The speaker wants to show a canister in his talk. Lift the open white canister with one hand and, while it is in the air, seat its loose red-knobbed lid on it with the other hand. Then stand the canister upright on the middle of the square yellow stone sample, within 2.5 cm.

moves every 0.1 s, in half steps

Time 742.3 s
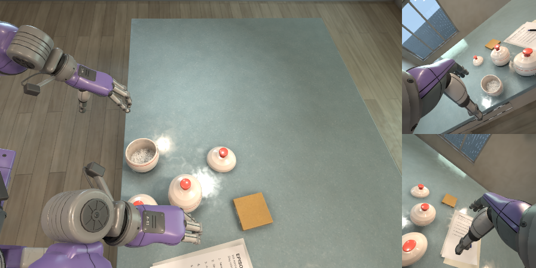C559 R491643274500600500599500510096t515488623i521606624m504606625r487607622e461614198 L444653354500600500401500490096t515512623i521394624m504394625r487393622e353633370

hold
Rt500499499i500502499
Rt500492497i500509496m500505498r500503499
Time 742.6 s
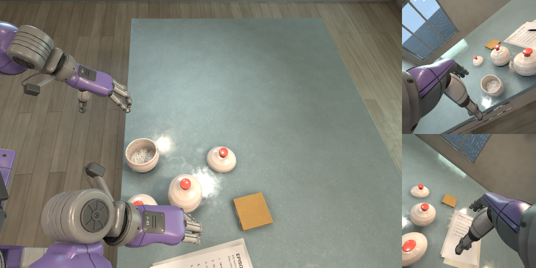C559 R491643274500600500599500510096t515488623i521606624m504606625r487607622e461614198 L444653354500600500401500490096t515512623i521394624m504394625r487393622e353633370

Rt498485492i500514492m500514492r500510495
Rt499480487i500524484m500516488r500514491
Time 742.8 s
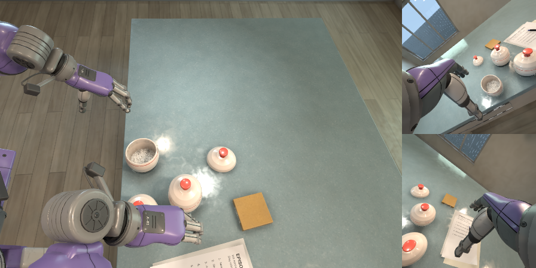C559 R491643274500600500599500510096t515481620i521611622m504612623r487610620e461614198 L444653354500600500401500490096t515512623i521394624m504394625r487393622e353633370

Rt500483487i500518486m500515488r500520485
Rt499490490i500512489m500512490r500514488
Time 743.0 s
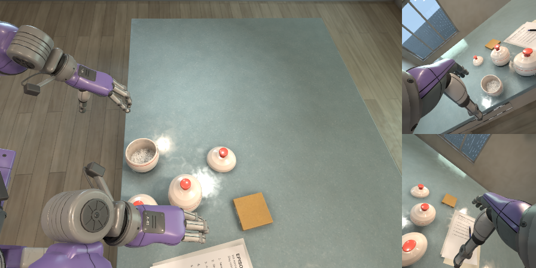C559 R491643274500600500599500510096t514468611i521626612m504622614r487621613e461614198 L444653354500600500401500490096t515512623i521394624m504394625r487393622e353633370

Rt501496495i500504495m500508494r500510492
hold
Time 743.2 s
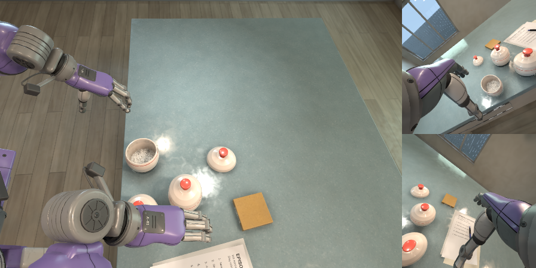C559 R491643274500600500599500510096t514464607i521630608m504629609r487629606e461614198 L444653354500600500401500490096t515512623i521394624m504394625r487393622e353633370

Ri500500499
R499502504 L506502499
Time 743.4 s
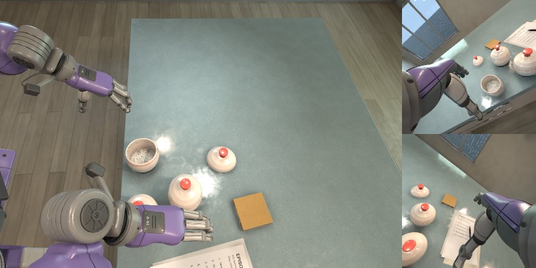C559 R491643274500600500599500510096t515464606i521629607m504630608r487631605e461614198 L444653354500600500401500490096t515512623i521394624m504394625r487393622e353633370

R500504510504500501500 L514504500r500501500
R501510523510502500500 L533508498500502500500t500494501i500506501m500506500r500506500
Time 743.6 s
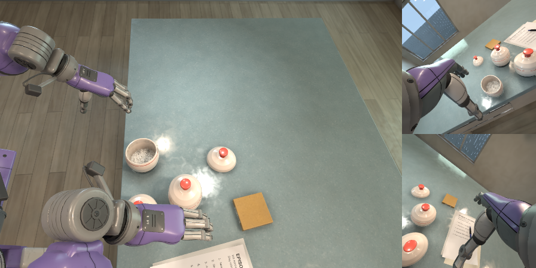C559 R491644275500600501599500510096t515464606i521629607m504630608r487631605e461614199 L445653354500600500401500490096t515512623i521394624m504394625r487393622e354633370

R503516538516504499500 L551514496501504498500t500489501i500511501m500512500r500512500
R503520548517504500500 L564516495501506498500t500488501i500512501m500512500r500512500
